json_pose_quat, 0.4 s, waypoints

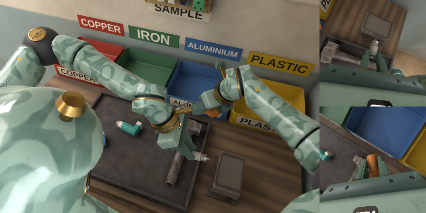R 604 -106 121, 27 35 -90, 76 -65 -2, 28. L 417 -120 132, 9 -54 -84, -97 -24 5, 20. Base. Camera 86 -189 711, 58 29 -76, 45 -89 0
{"right": {"position": [0.604, -0.106, 0.121], "rotation": [0.105, -0.885, -0.406, -0.202], "gripper": 0.028}, "left": {"position": [0.417, -0.120, 0.132], "rotation": [0.194, 0.759, -0.586, 0.208], "gripper": 0.020}, "base": [0.000, 0.000, 0.000]}

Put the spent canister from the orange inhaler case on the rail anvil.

{"right": {"position": [0.655, -0.159, 0.123], "rotation": [0.067, -0.938, -0.268, -0.211], "gripper": 0.018}, "left": {"position": [0.430, -0.203, 0.129], "rotation": [0.200, 0.716, -0.630, 0.225], "gripper": 0.000}}
